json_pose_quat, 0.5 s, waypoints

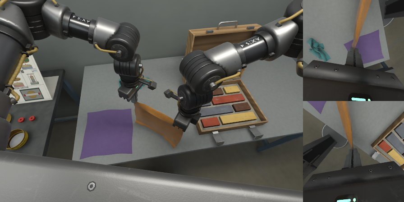R 361 -83 249, 0 -1 -100, 91 -41 0, 3. L 454 127 250, 0 0 -100, -91 41 0, 2. Base. Head 7 57. Camera 119 9 780, 54 7 -84, 12 -99 0
{"right": {"position": [0.361, -0.083, 0.249], "rotation": [0.002, 0.838, 0.545, -0.003], "gripper": 0.003}, "left": {"position": [0.454, 0.127, 0.250], "rotation": [0.001, 0.545, -0.839, -0.002], "gripper": 0.002}, "base": [0.000, 0.000, 0.000], "head": [0.121, 0.999]}

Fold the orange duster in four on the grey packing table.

{"right": {"position": [0.360, -0.082, 0.250], "rotation": [0.000, 0.840, 0.543, -0.005], "gripper": 0.004}, "left": {"position": [0.455, 0.126, 0.251], "rotation": [0.000, 0.542, -0.840, -0.002], "gripper": 0.000}, "base": [0.000, 0.000, -0.001], "head": [0.123, 0.998]}
